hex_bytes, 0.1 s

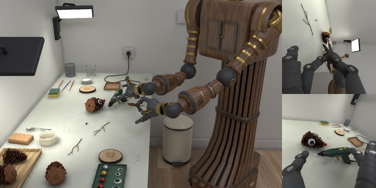R -136 734 1773, -76 32 57, 48 -32 82, 112, tips 0 -65 145, 23 100 131, 0 64 147, -23 103 129. L -14 697 1500, -68 22 70, -7 -97 23, 0, tips 0 8 145, 23 -86 142, 0 -6 146, -23 -86 142. Camera 860, 0 39 92, 100 0 0

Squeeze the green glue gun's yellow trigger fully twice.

72787681C7F88257AB1CE800800800800800800800800800800800800800800800800800800FFF800800800800800800800800800800800800
